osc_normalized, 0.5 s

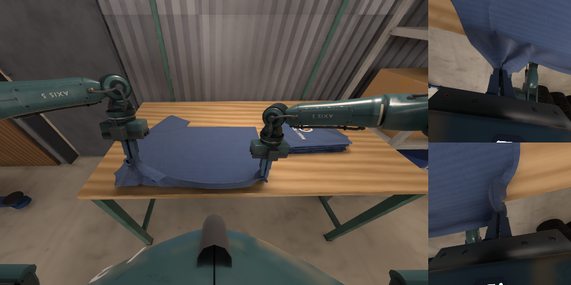R 421 -177 899, -25 0 -97, 1 -100 0, 4. L 409 252 984, -33 -1 -94, 2 -100 0, 6. Base. Head 0 43. Camera 112 0 1328, 73 0 -68, 0 -100 0

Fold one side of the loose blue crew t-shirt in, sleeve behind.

[0.178, 0.002, -0.018, -0.008, 0.249, 0.000, 0.90, 0.307, 0.005, -0.025, -0.005, 0.102, 0.001, 0.87, 0.000, 0.000, 0.000, 0.000, 0.000]
